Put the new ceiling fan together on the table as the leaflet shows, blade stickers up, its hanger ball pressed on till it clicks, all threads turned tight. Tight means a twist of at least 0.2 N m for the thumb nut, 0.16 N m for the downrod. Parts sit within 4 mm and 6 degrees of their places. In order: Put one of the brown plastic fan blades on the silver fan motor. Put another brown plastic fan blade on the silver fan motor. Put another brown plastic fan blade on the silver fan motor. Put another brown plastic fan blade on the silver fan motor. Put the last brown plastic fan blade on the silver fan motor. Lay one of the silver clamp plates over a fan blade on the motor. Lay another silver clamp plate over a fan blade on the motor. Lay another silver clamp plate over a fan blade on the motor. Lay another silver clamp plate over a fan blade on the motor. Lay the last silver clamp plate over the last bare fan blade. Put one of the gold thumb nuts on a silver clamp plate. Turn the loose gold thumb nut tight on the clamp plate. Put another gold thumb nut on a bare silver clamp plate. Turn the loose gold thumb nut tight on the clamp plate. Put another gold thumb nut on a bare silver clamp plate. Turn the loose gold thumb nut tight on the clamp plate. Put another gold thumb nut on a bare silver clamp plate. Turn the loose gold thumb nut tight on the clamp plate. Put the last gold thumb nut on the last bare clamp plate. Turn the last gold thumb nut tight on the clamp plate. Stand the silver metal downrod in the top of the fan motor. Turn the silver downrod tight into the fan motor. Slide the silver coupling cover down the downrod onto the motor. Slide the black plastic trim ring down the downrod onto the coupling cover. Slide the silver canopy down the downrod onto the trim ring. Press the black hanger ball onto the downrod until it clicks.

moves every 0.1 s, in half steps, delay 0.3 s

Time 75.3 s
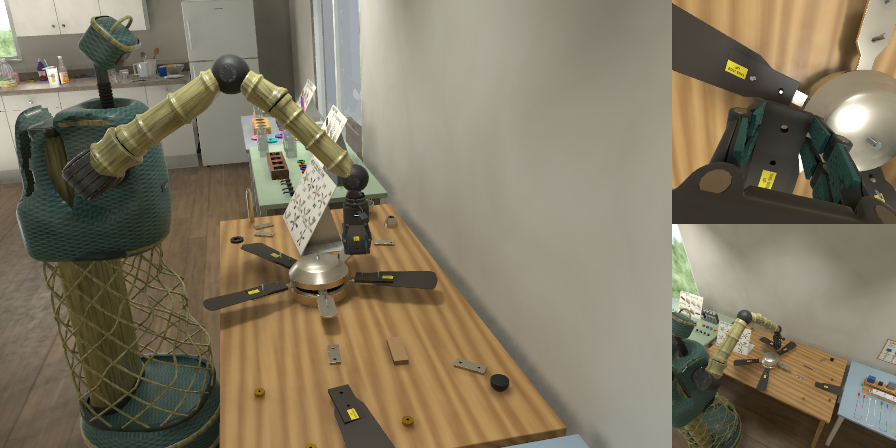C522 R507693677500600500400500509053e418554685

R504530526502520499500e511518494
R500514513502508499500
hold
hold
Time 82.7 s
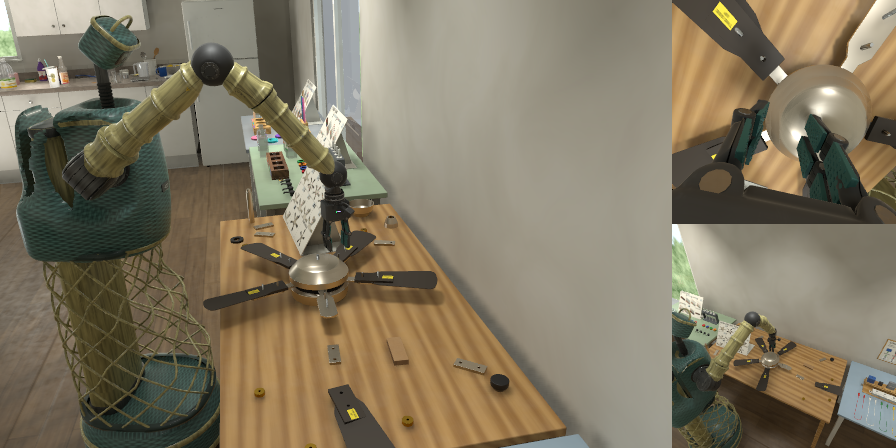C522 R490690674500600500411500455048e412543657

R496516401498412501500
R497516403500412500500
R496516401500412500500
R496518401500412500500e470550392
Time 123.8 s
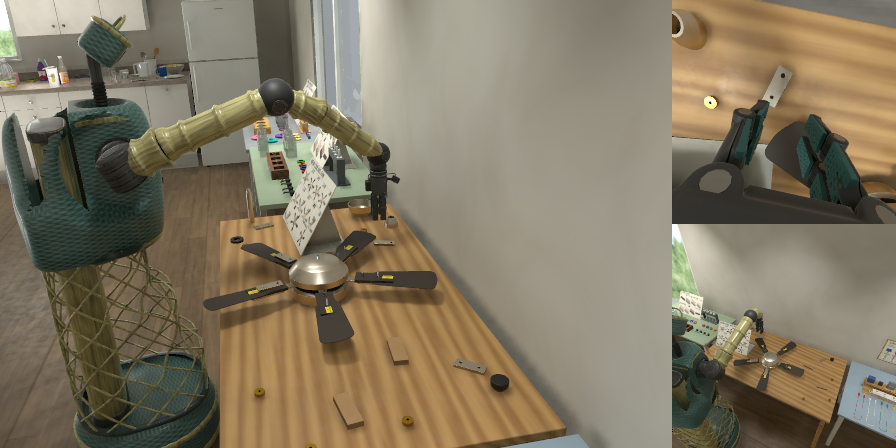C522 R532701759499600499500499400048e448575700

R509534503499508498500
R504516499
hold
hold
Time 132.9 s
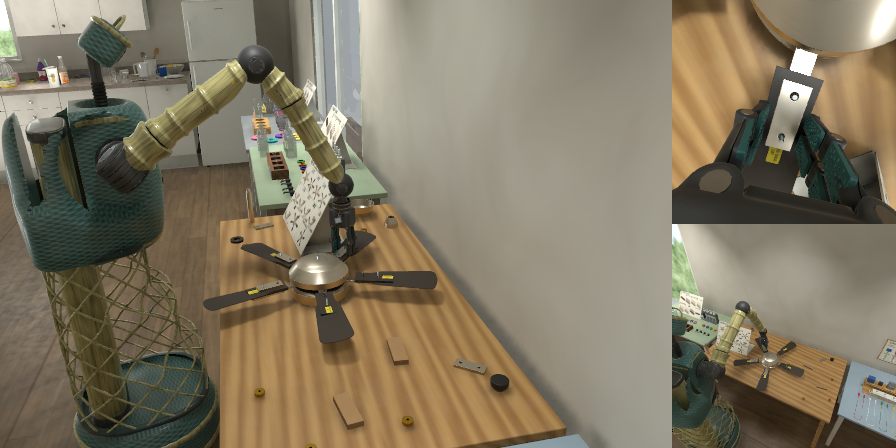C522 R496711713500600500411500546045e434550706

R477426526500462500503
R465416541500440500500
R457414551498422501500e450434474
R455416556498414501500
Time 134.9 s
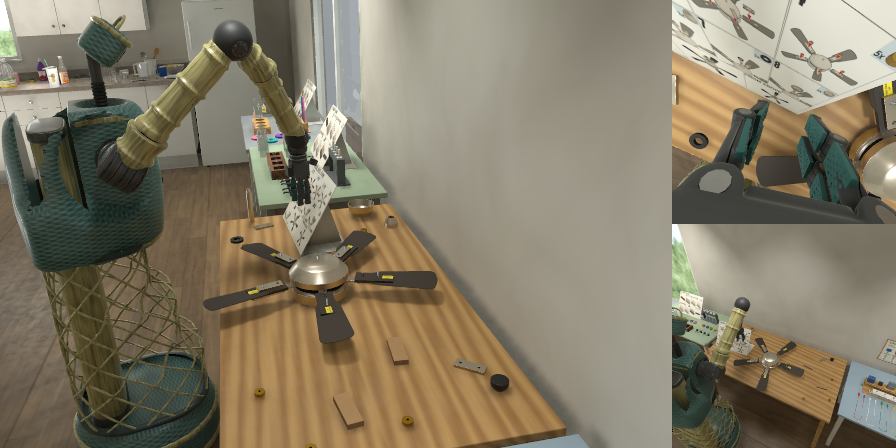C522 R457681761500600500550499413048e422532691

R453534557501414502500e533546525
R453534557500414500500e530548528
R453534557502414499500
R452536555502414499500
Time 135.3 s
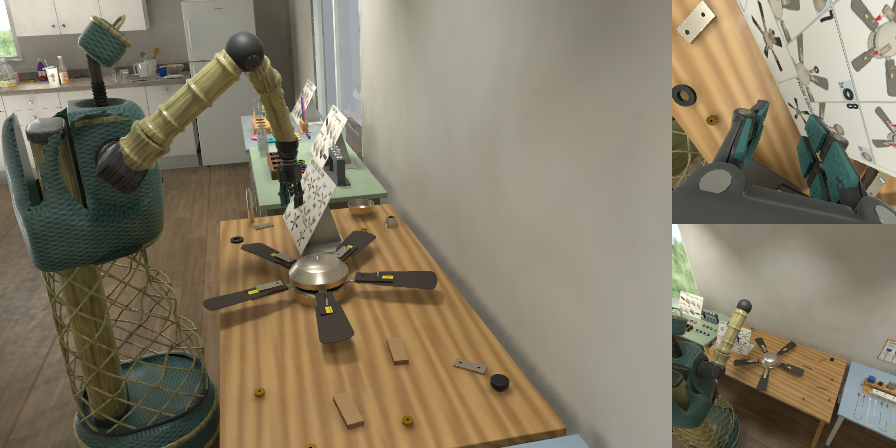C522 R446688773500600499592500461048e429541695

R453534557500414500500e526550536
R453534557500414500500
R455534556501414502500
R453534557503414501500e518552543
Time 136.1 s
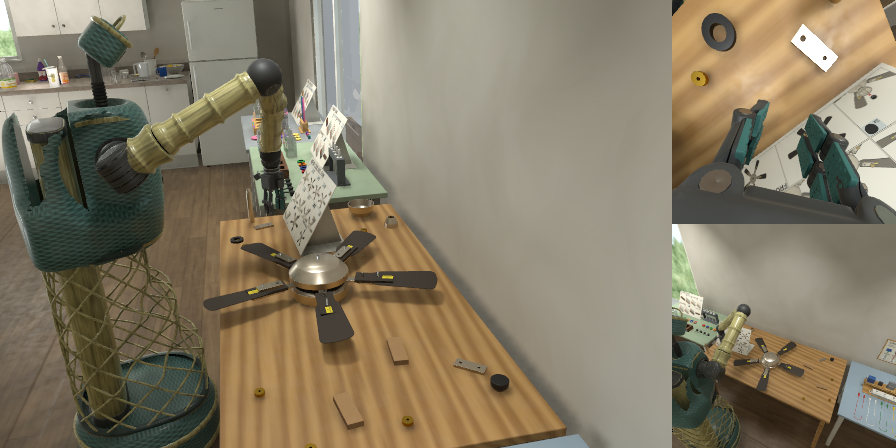C522 R426703797500600500562500579048e440562712

R456532554502420499500e502548547
R462528546502430499500e501544542
R467522536500444500500e498534534
R480514523500462500500
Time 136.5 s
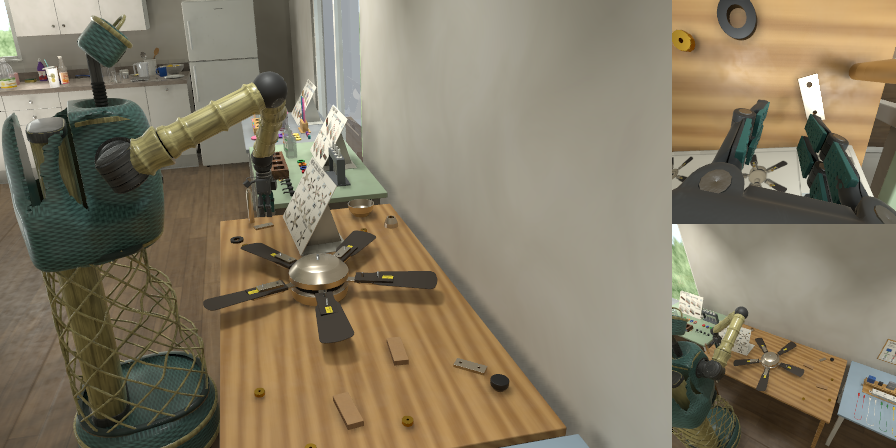C522 R416711809500600499501501600048e442574723

R488508514502476499500
R494504506
R498502501500498500500
R500500500
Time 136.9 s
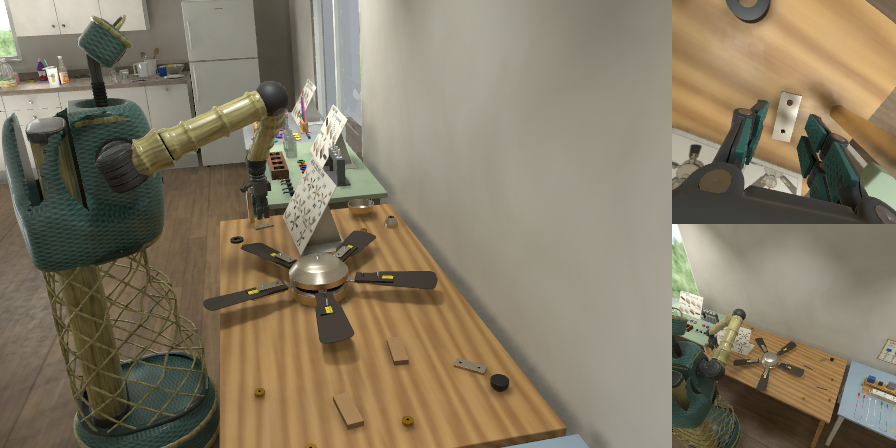C522 R410716817500600499459501591048e441581730

hold
hold
R500510500
R502524499
R502540499501500502500
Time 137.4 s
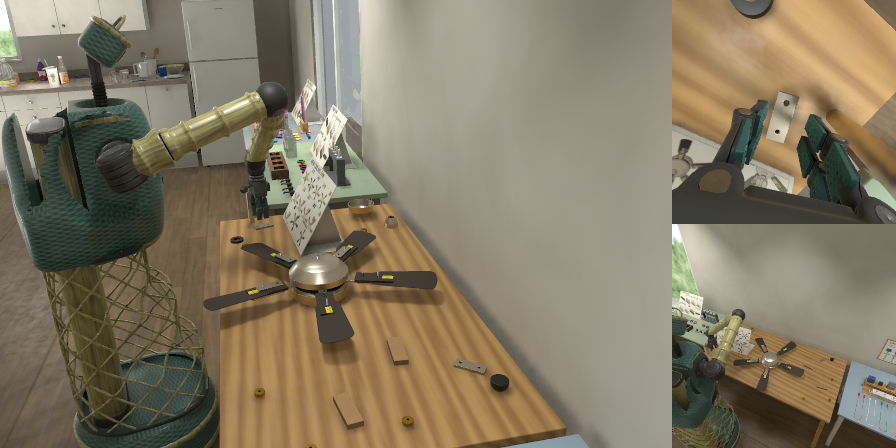C522 R409716818500600500455500589048e441582731

R504550499e507534508
R502544499e506536511
R500530500
R500514500
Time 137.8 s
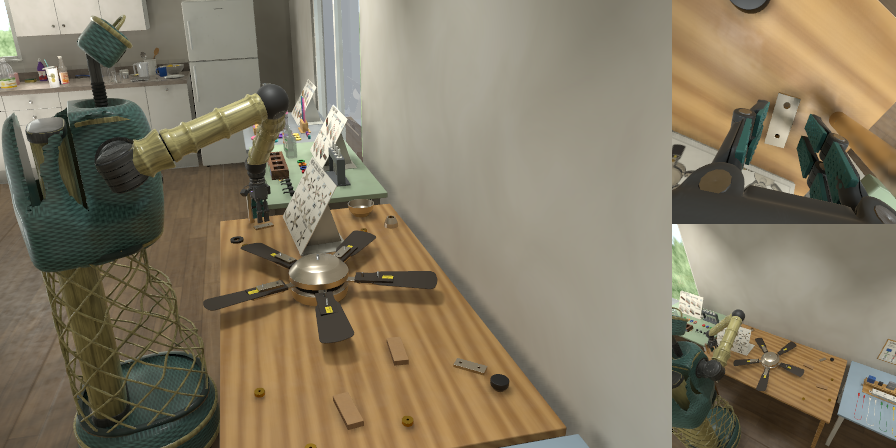C522 R409721818500600500455500589048e441585733

hold
hold
R500500500500500500473
hold
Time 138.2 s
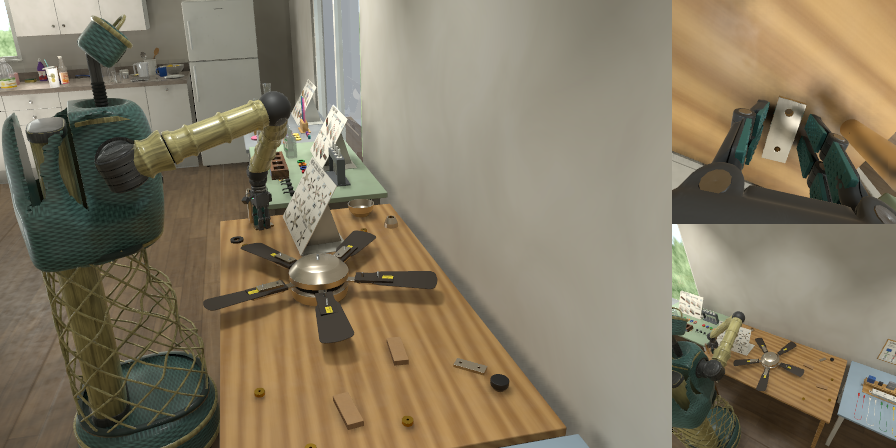C522 R410728818499600500455500589048e442590734

hold
hold
hold
hold
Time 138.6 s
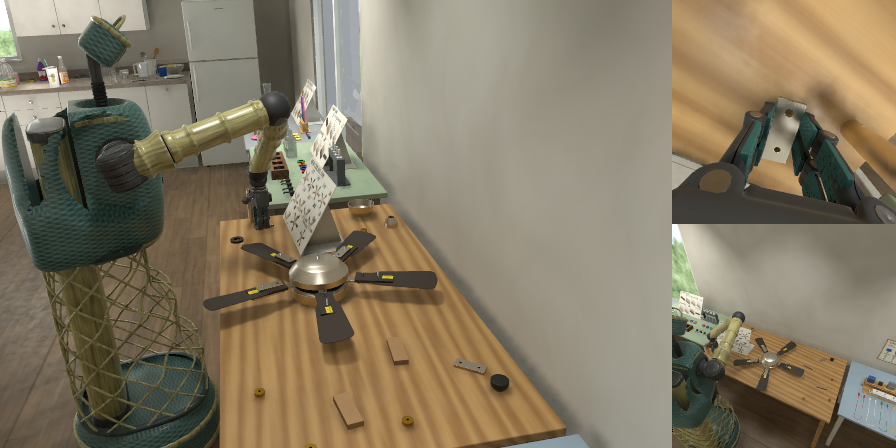C522 R410728818499600500455500589031e442590734

R500486500
R503470497
R513448481500502500500
R526432462500504500500e510452440
R548428439500508500500e518448410
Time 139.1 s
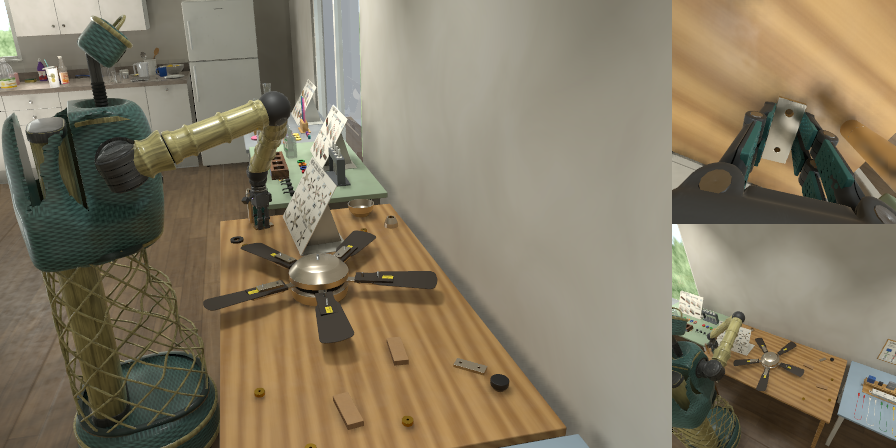C522 R410728818499600500455500589031e442590734

R565434419500512500500e521452393
R570438411500512500500e516452386
R570440409498512501500e511456383
R570438409498514501500e506460381
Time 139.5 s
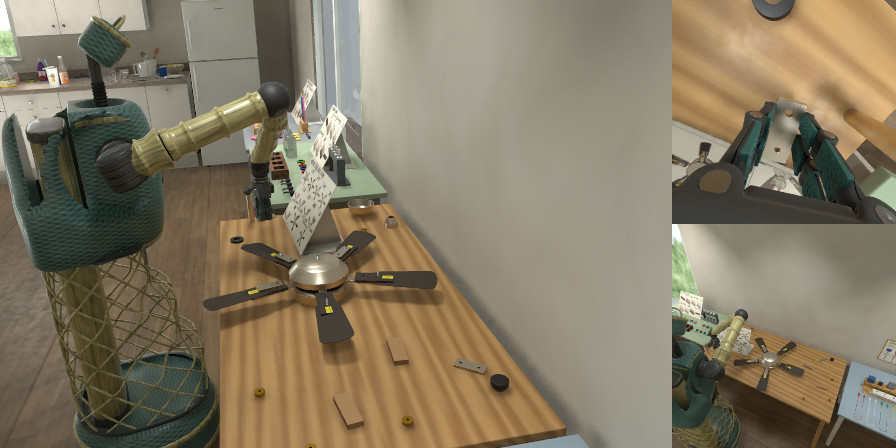C522 R416715810500600500458500591031e444580722

R571438406498514501500e500464380
R571438406498512501500e494468380
R570440409498512501500e489472384
R572438410497512499500e485476385
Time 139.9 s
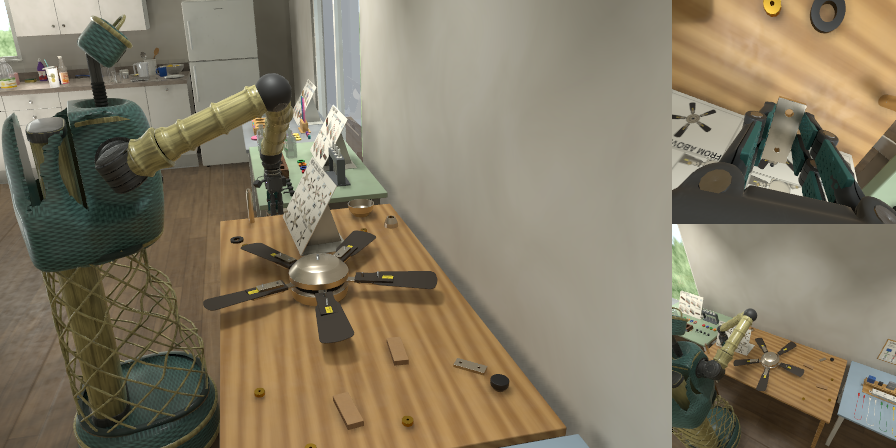C522 R430701791500600501467499594031e447570696

R572438408497512499500e482480388
R572438408498514501500e476482390
R572440408498514501500e473488395
R571446406497512499500e473496400
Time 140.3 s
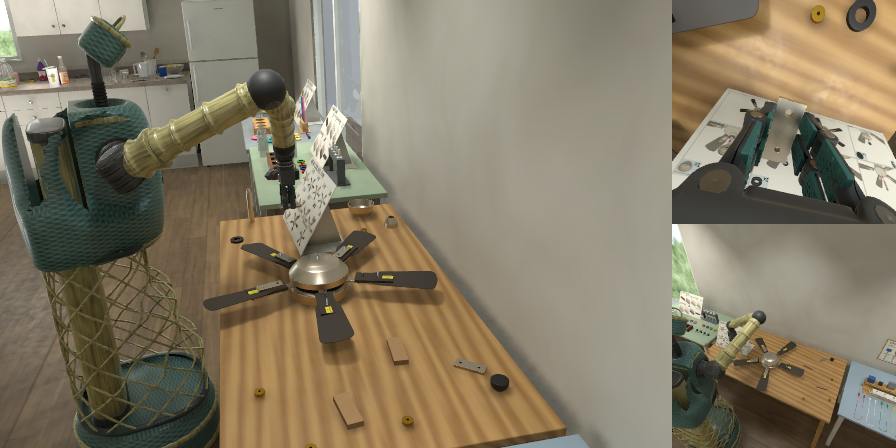C522 R446688771500600501476499597031e445564670

R575454405497512499500
R576478403498514501500
R578504400498514501500e482526424
R578530402497514499500e490536434
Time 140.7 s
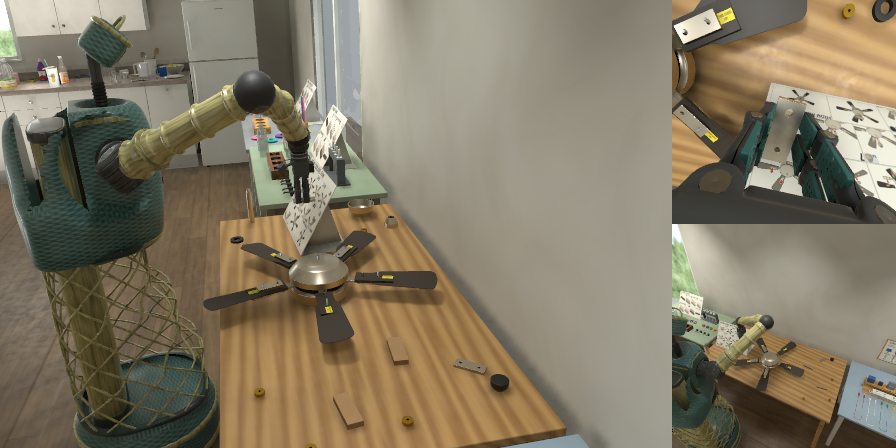C522 R461675751500600501485499599031e439562646

R576550403499514498500e495542443
R574556408499514498500e498542453
R574558408499514498500e497542457
R571558406497512499500e499544463
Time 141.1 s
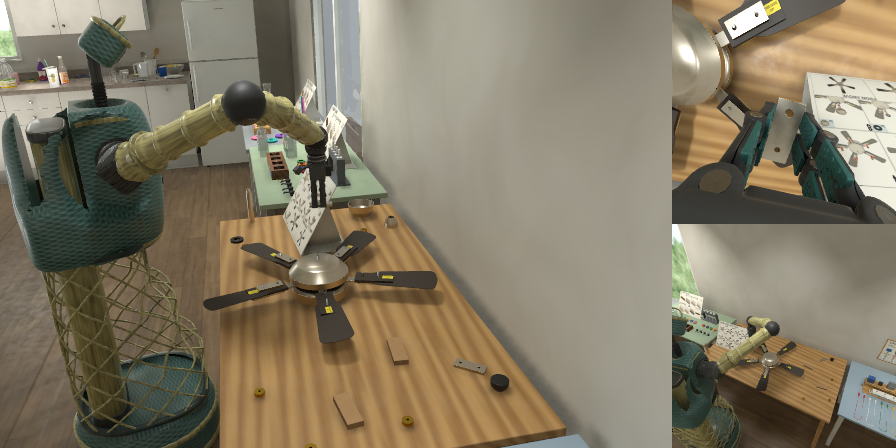C522 R477675730499600501495499600031e435567629

R571558406497512499500
R572556408499512498500
R567554414499512498500
R556548426499510498500e503536482
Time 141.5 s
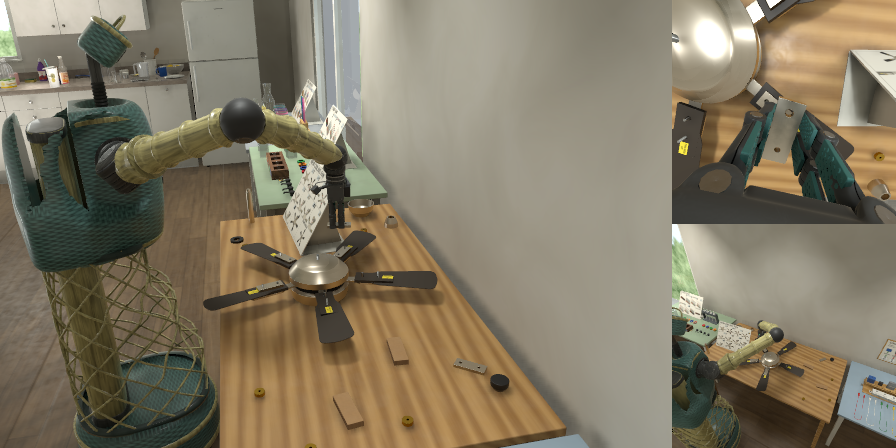C522 R493687710500600501505499600031e434576619

R545542442499508498500e504536486
R530528461499506498500
R518518478
R506506492497502499500
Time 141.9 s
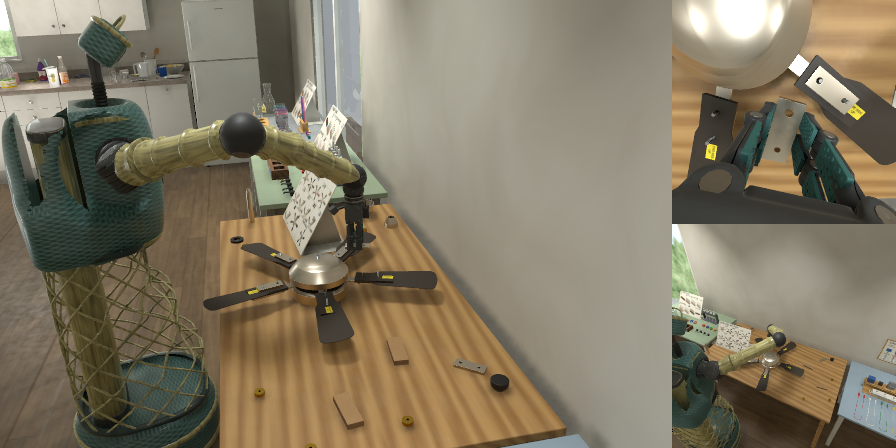C522 R507699692499600501513499599031e434584614

hold
R500498500500500500500
R500498500
hold
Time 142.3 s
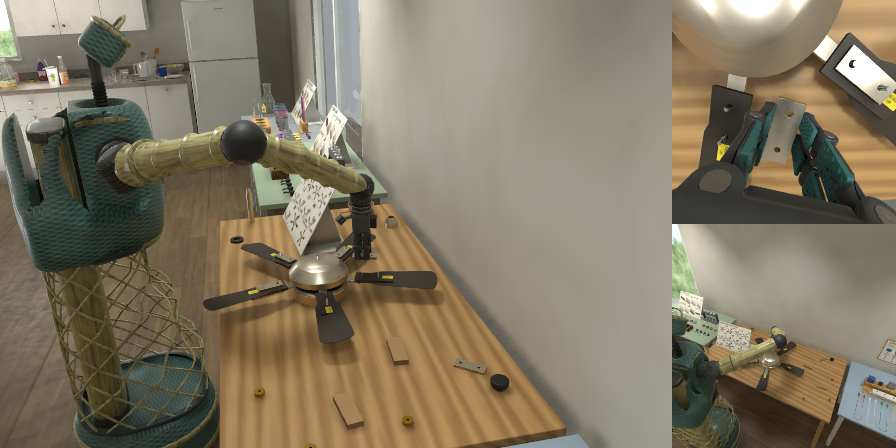C522 R512703686500600500516500599031e435587614

hold
hold
hold
R499498503
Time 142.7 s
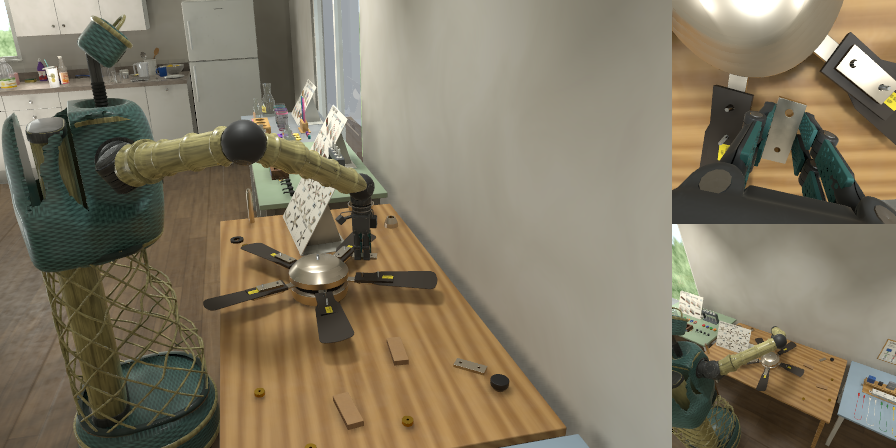C522 R512703686500600500516500599031e435587614

hold
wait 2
R501498489
R504498474
R510498451
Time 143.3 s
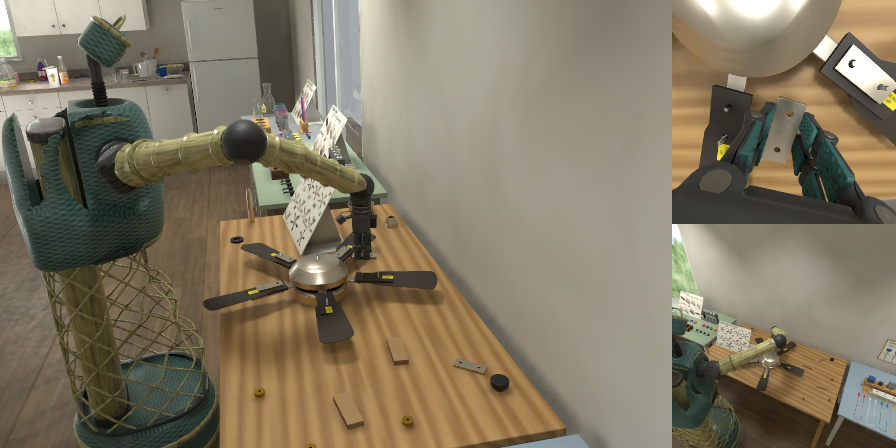C522 R512703686500600500516500599031e435587614

R512498433
R513498427500498500500e477516459
R511500434e481516466
R508504458e490512480
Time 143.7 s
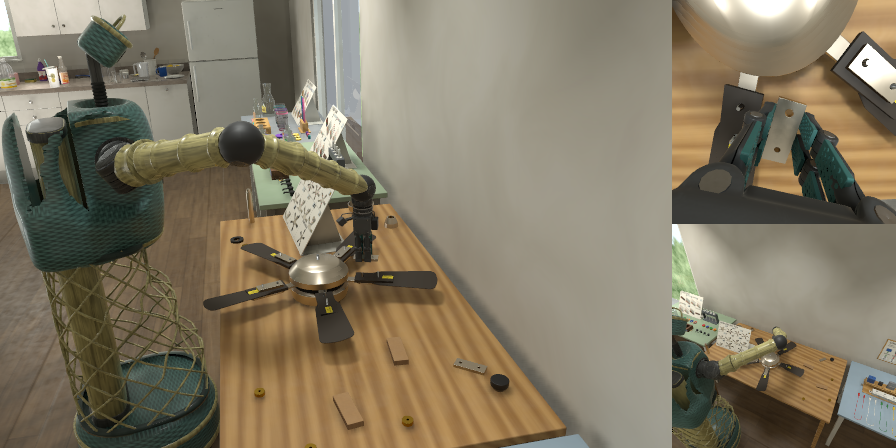C522 R513703680500600500516500599031e433588610

R502508480
hold
R498500501
hold
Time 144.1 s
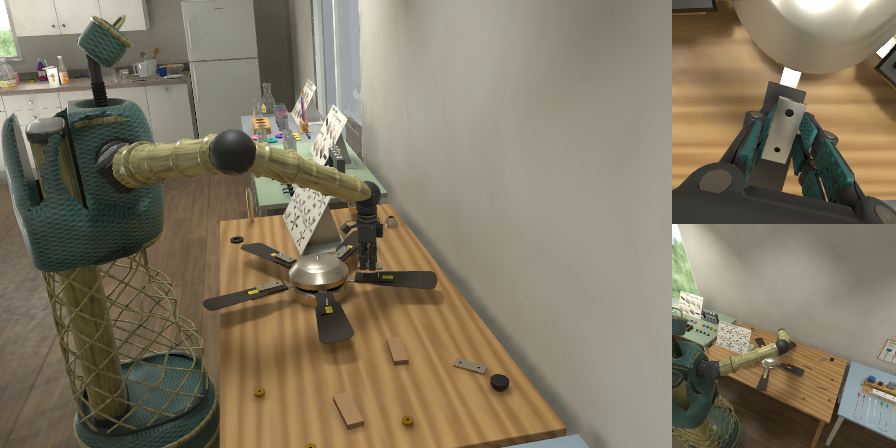C522 R516704667500600501515499599031e429591603

hold
hold
hold
R500504500498500501500
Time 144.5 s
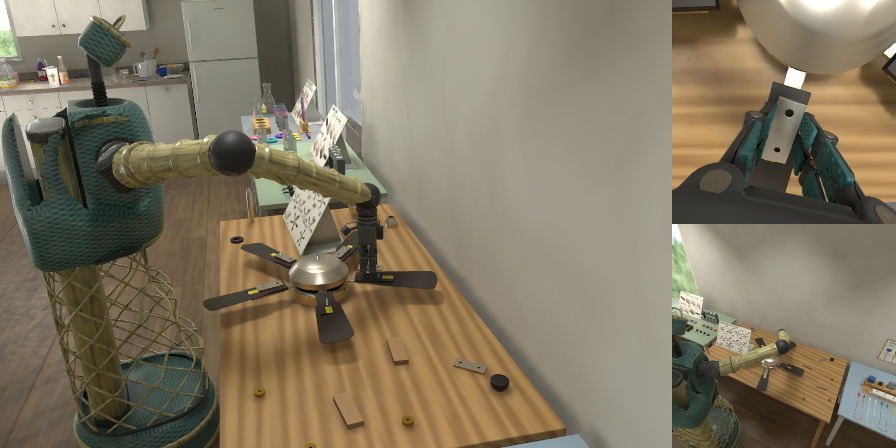C522 R515705666500600501515499599031e429592603

R500508500
R501510502
R499510503
R498510501
R498510501
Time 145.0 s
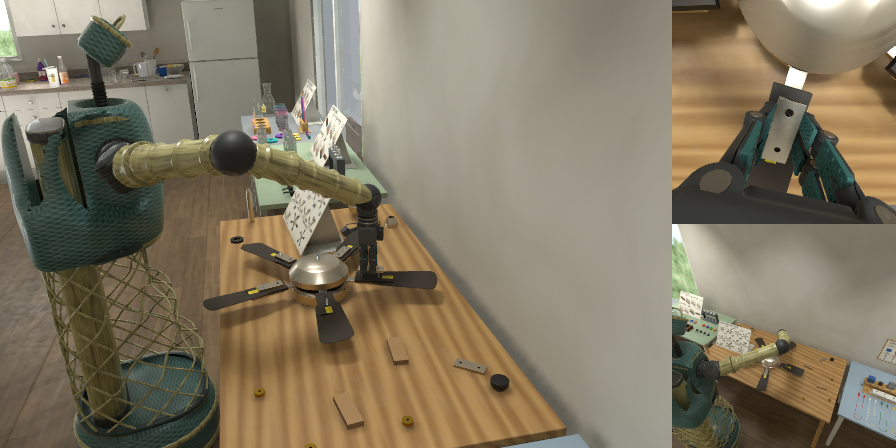C522 R516706666500600500515500599031e430592604

R498510501
R499510503
R501508502
R501508502
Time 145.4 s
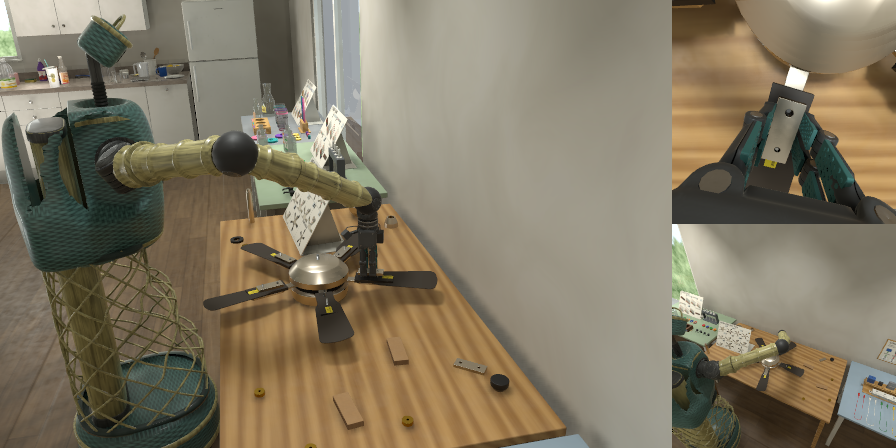C522 R516708666500600500515500599031e430592605

R498508501
R498508501
R498498501
hold
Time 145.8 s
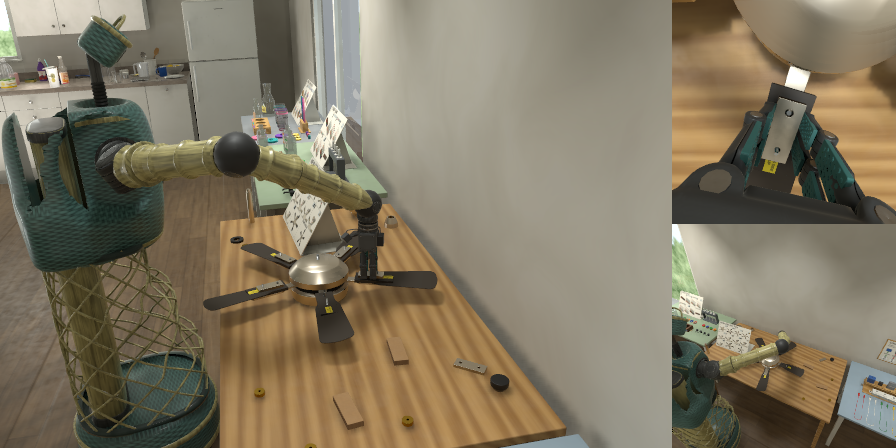C522 R516711666499600500515500599031e431593605

hold
hold
hold
hold
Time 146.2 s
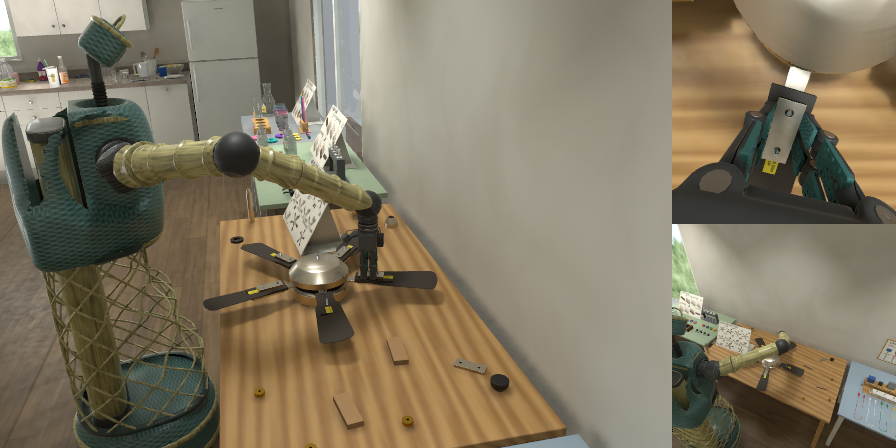C522 R516711666500600500515500599031e431593605

R499498503500500500514
hold
hold
hold
hold
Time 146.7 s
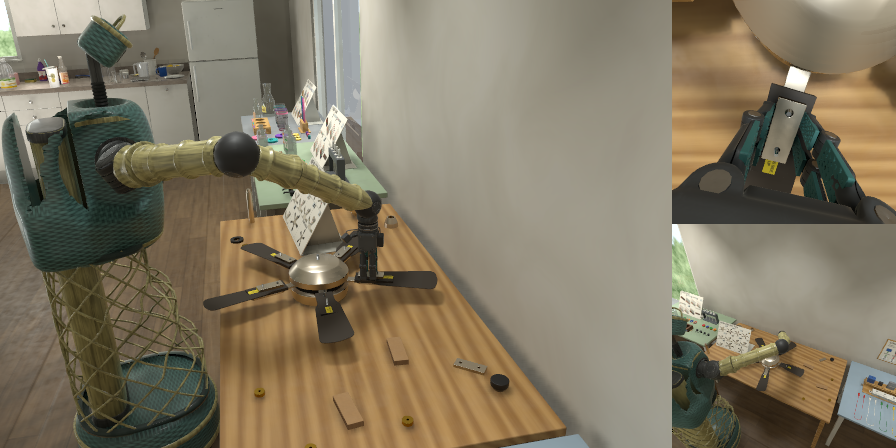C522 R516711666500600500515500599043e431593605

hold
R500486500
R500470500
R498442501
R497416503
R499396503e474470479
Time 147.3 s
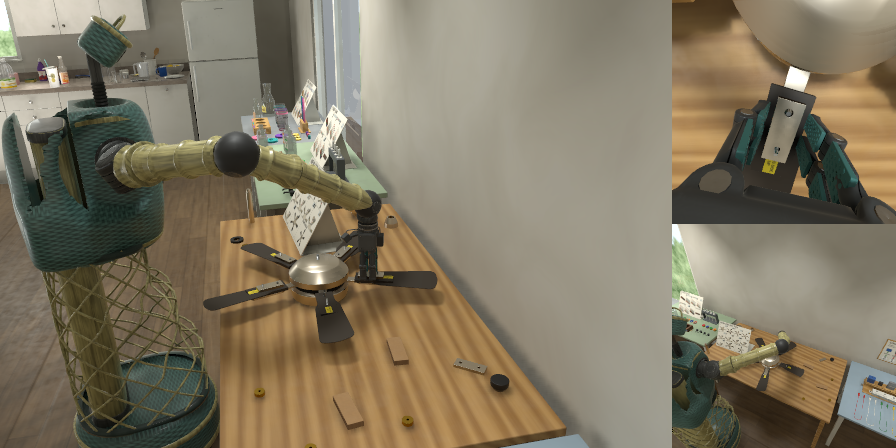C522 R516710666500600500515500599045e431593605

R498388501e473470479
R498384501e474466483
R499380503e476464489
R499378503e479464492
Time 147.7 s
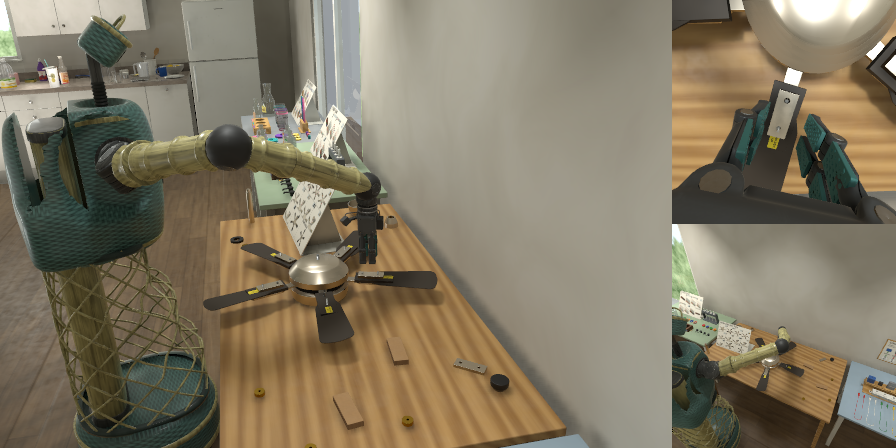C522 R516693666500600500515500599045e426587602

R499382503e480464496
R499382503e483464499
R498382501e484464501
R499392503e487466506
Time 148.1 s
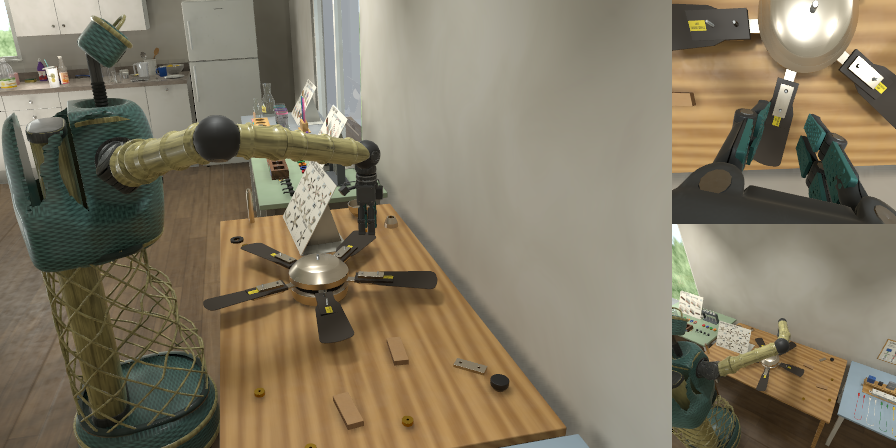C522 R515668666500600500515500599045e421580598

R499404503e490468509
R501432502e494478506
R501458502
R500482500
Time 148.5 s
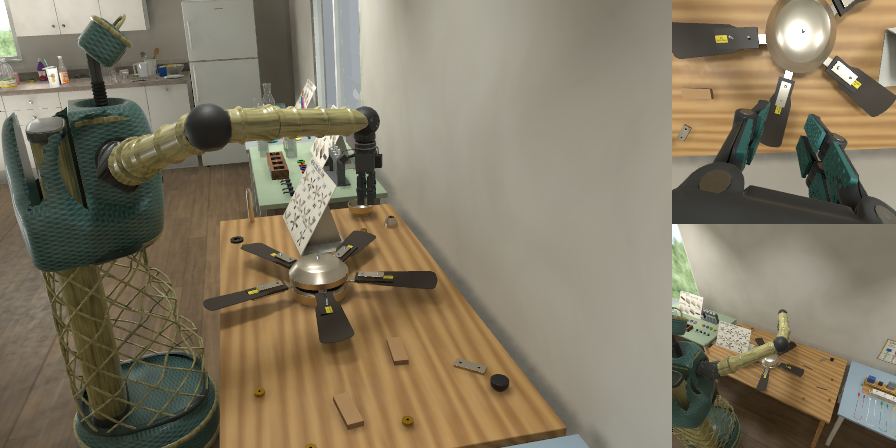C522 R515644666500600500515500599045e417573598

hold
hold
hold
B500500502
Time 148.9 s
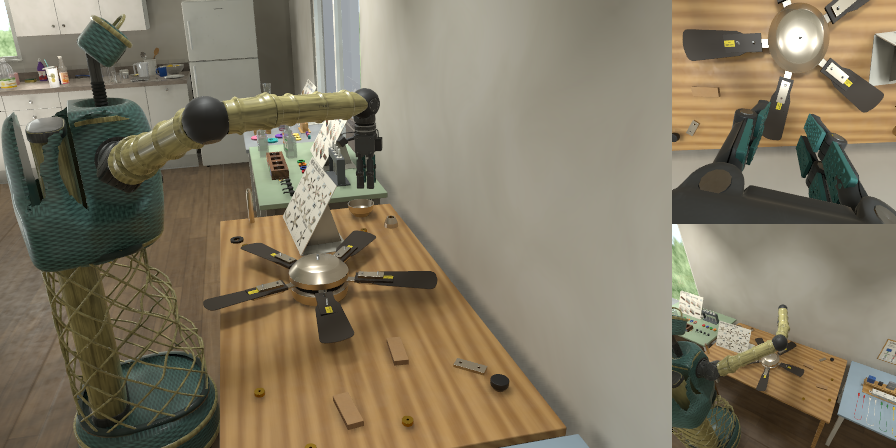C522 R515633666500600500515500599045e416569599

B500500507
B500500515
B500500523
R500500506 B500500531
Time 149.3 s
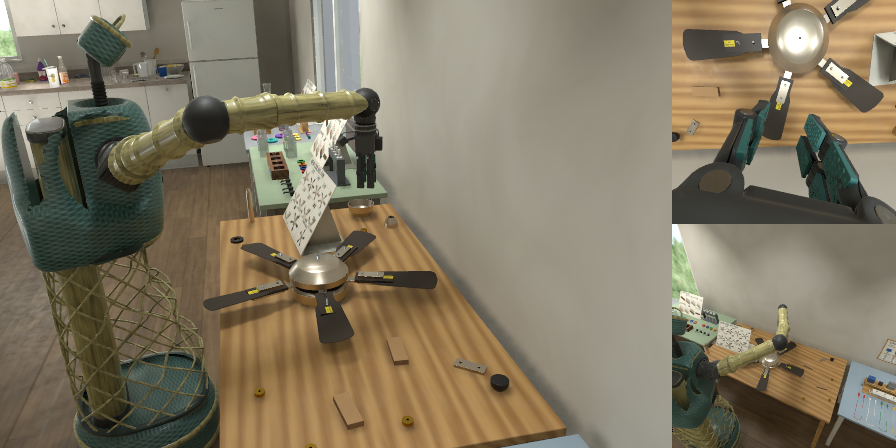C522 R516633667500600500515500599045e416569599

B500500538
R499498504 B500500545
R499498504 B500500553
R499498504499498498500 B500500559
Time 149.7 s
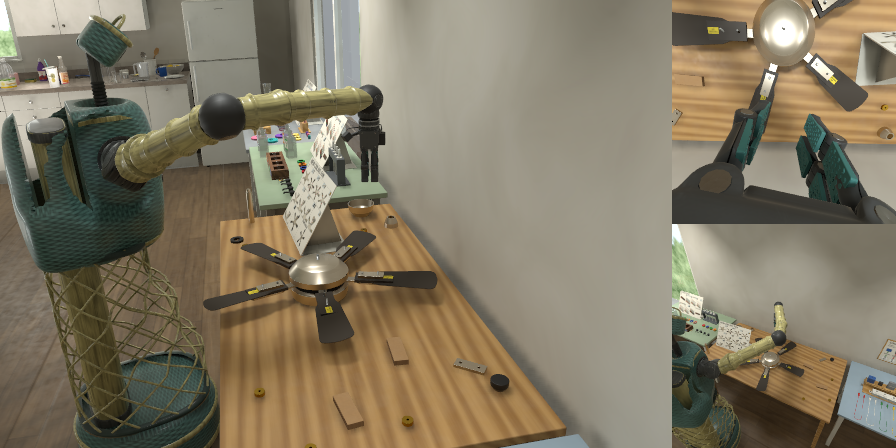C522 R519634685500600500507500600045e424569608

R497498505 B500500564
B500500569
B500500572
R499498503 B500500577
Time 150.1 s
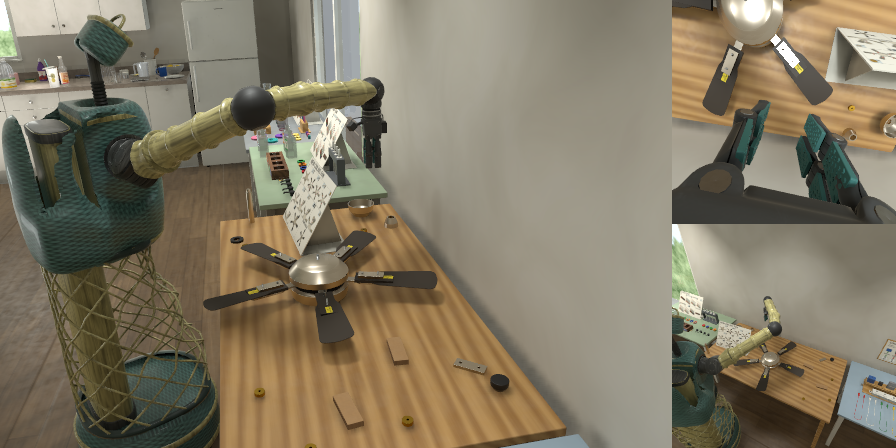C522 R523634723500600500490500599045e440569630

B500500580
R497498503 B500500582
B500500582
B500500583
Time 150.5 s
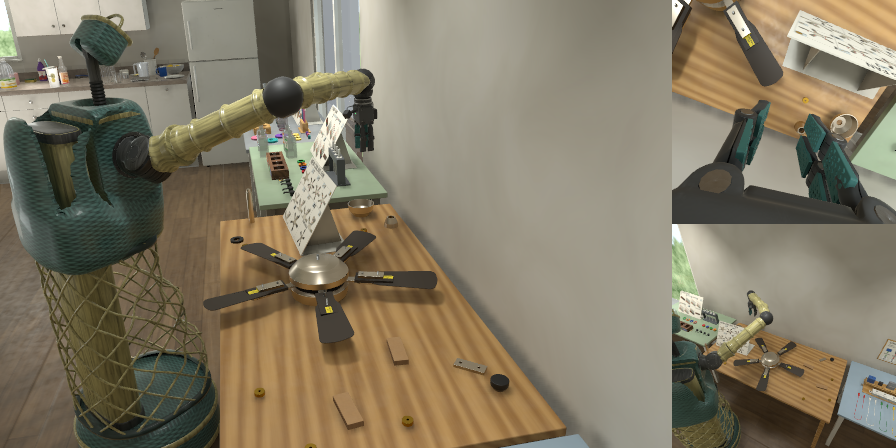C522 R517633775500600500468500595045e457569665

B500500584
B500500582
B500500580
B500500579
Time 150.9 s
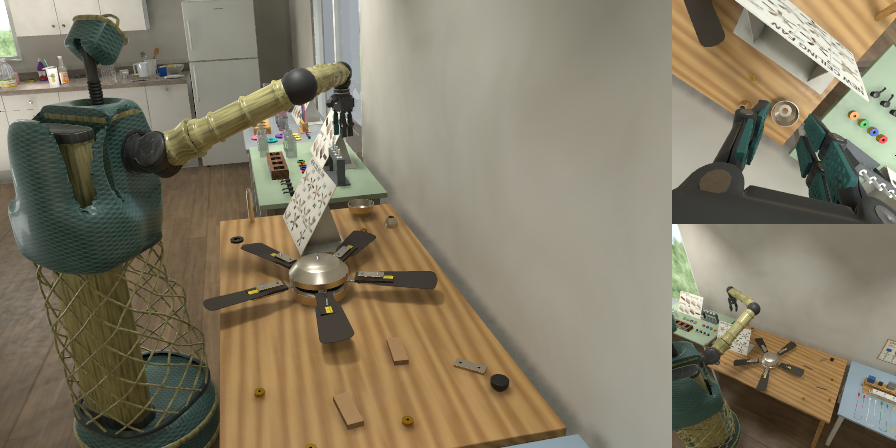C522 R497633830500600500445500584045e466569709

B500500574
R497498499 B500500570
B500500564
B500500559
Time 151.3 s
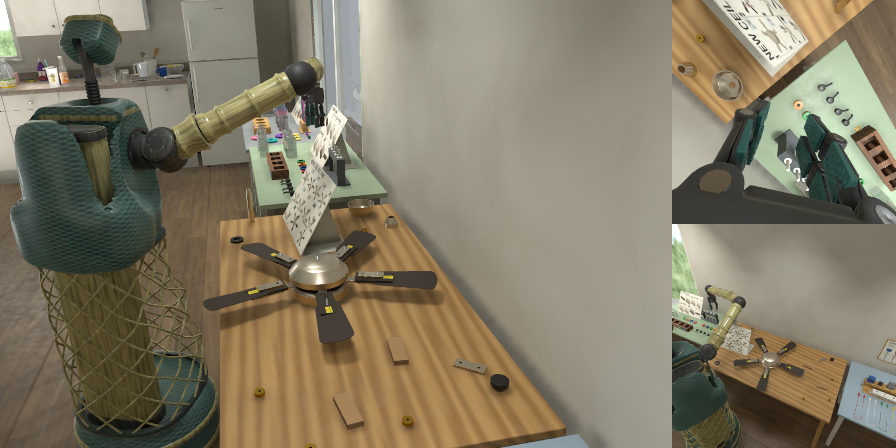C522 R465634877500600500427500568045e465569752

R499498498 B500500554
R499498498 B500500547
B500500540
R501498496 B500500533
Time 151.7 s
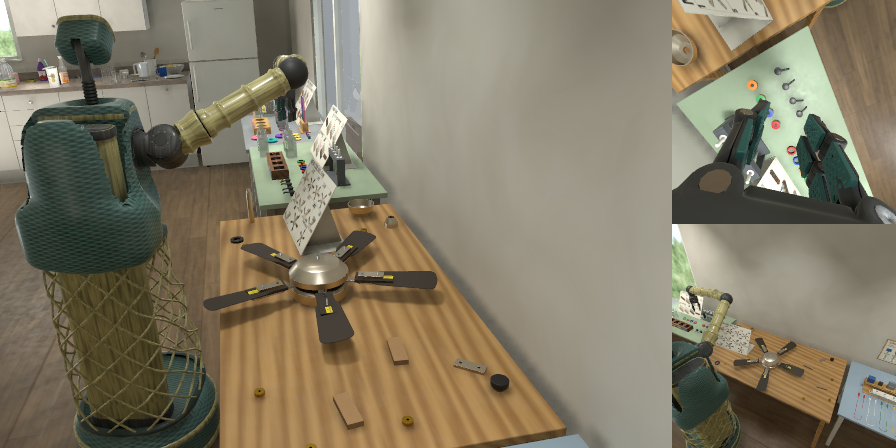C522 R433634907501600500415501553045e456569786

B500500526
B500500517
R501498497500502500500 B500500509
B498500503
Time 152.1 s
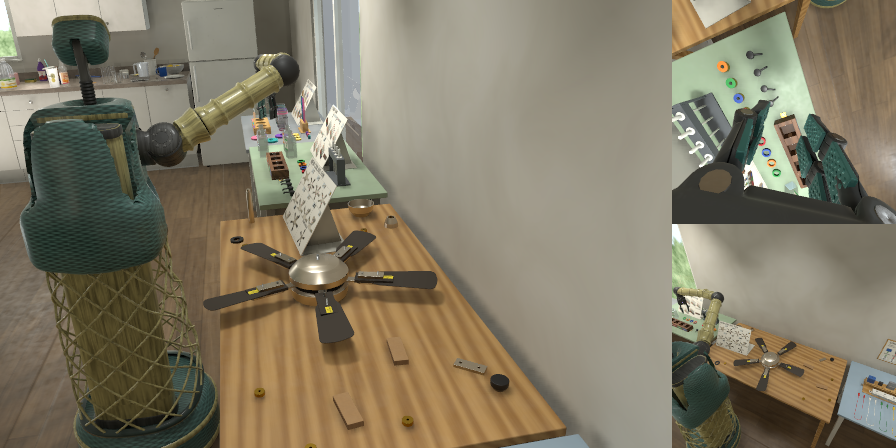C522 R411634922501600500410501543045e447569806

R501498497 B493500500
B487500499
B479500499
B471500500
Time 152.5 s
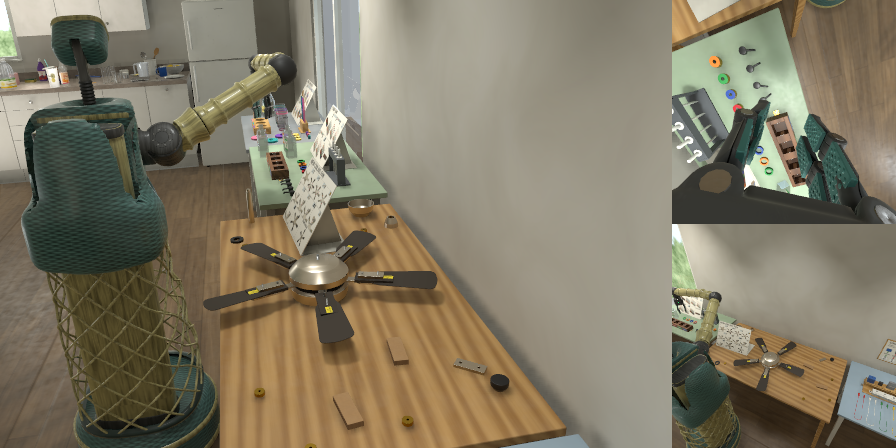C522 R407634925501600500409501542045e444569811

B465500500
B459500500
B452500500
B446500500
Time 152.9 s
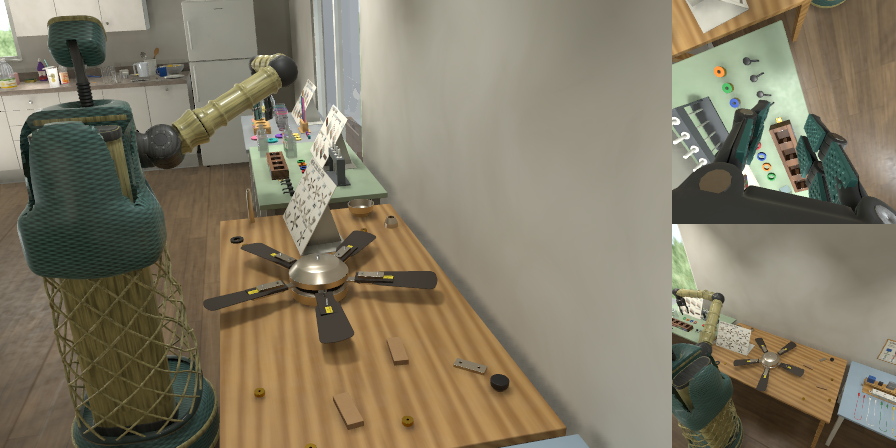C522 R409634914501600500409501542045e445569802

B441500500
B438500500
B434500500
B431500500
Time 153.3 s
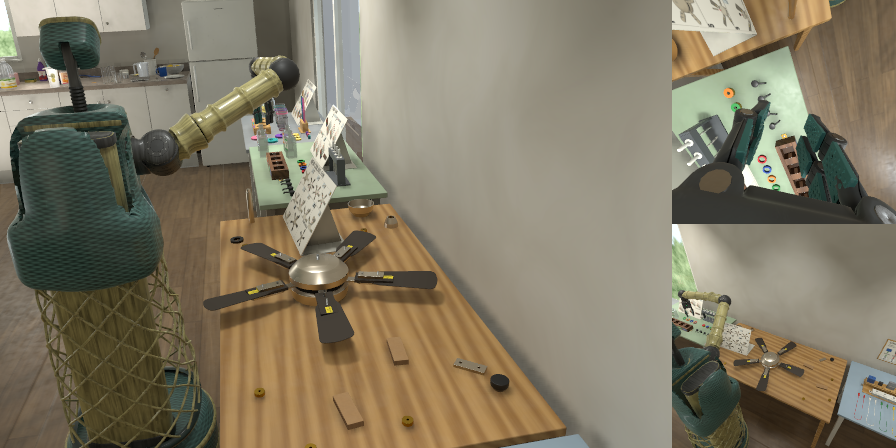C522 R412634893501600500409501542045e448569782

B429500500
B428500500
B427500500
B427500500
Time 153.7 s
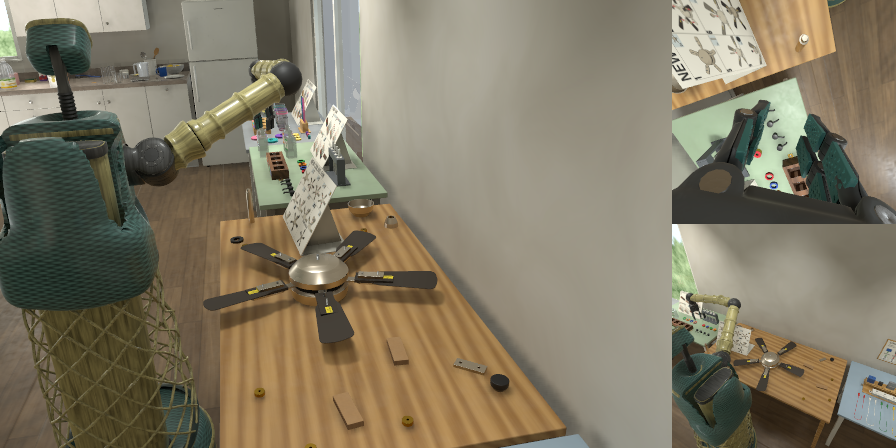C522 R415634864501600500409501542045e452569754

B429500499
B431500499
B434500500
B437500500
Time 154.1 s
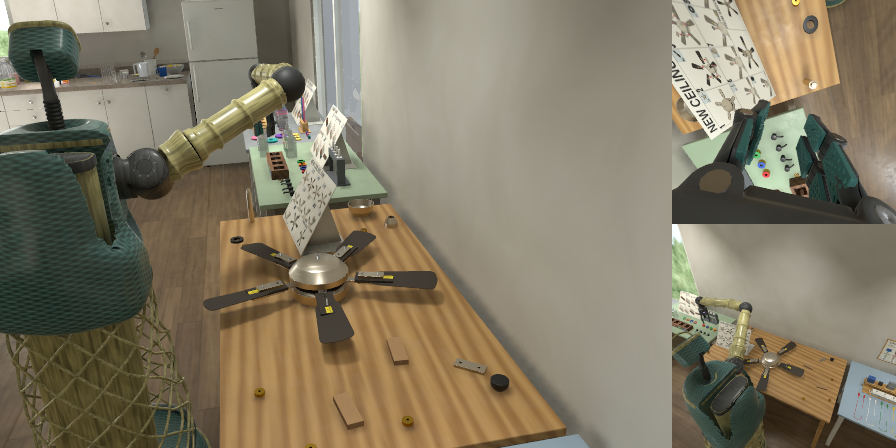C522 R420633833501600500409501542045e456569723

B440500500
B446500500
B451500500
B457500500
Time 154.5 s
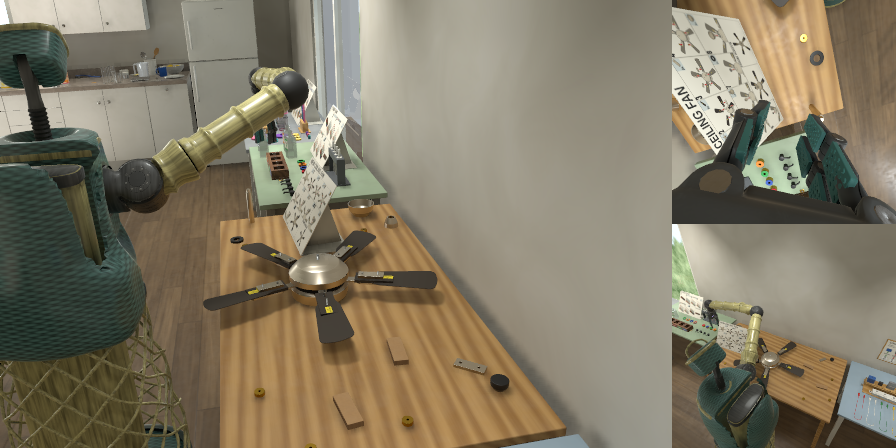C522 R424634805501600500409501542045e460569694

B463500500
B469500500
B477500500
B484500500
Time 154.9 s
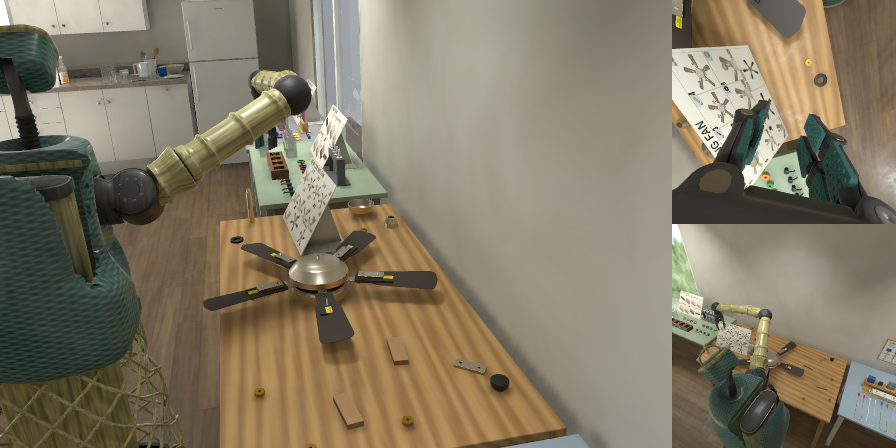C522 R426633785501600500409501542045e463569673

B491500500
B497500498
B500500492
B501500483
